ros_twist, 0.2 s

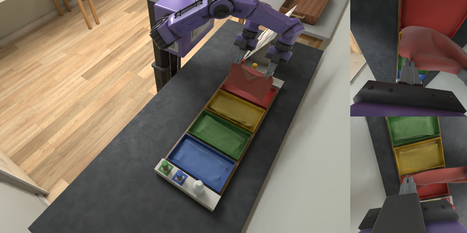R 540 -54 1079, -2 -34 -94, -100 3 1, 2. L 384 -51 1082, -1 -34 -94, 100 -2 0, 2. Base. Camera 600 -894 1800, -33 45 -83, 82 57 -3

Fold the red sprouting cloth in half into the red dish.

right_twist: {linear: {x: 0.007, y: 0.003, z: -0.025}, angular: {x: 0.00, y: -0.06, z: -0.07}}
right_gripper: {position: 0.000}
left_twist: {linear: {x: 0.011, y: 0.022, z: -0.022}, angular: {x: 0.00, y: 0.00, z: -0.13}}
left_gripper: {position: 0.000}
cmd_vel: {linear: {x: 0.000, y: 0.000}, angular: {z: 0.00}}
